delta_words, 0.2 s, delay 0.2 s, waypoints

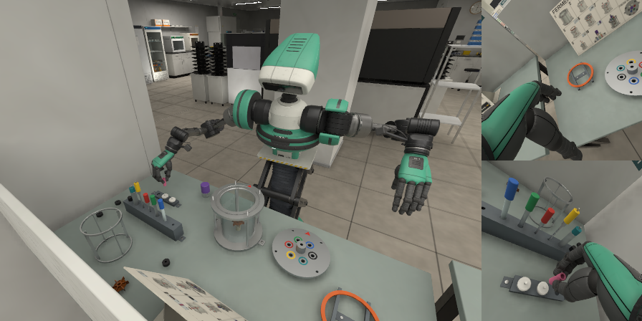R -359 582 819, -6 100 -6, -73 -8 -68, 5, tips 16 36 124, 23 56 125, 7 55 126, -10 43 56, -22 42 51. L 475 440 519, 0 100 0, 46 0 89, 96, tips 15 12 123, 21 -106 124, 4 -106 125, -13 -107 122, -28 -104 102. Base. Camera 703, 0 51 86, 100 1 0

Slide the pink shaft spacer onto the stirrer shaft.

R right 49 up 37 near 22 tipaway 1 ccw 1 close 5t501514495i499494498m499493497r500499500l501499501 L right 0 tipnear 1t500500500i500500500m500500500r500500500l500500500 B500500500
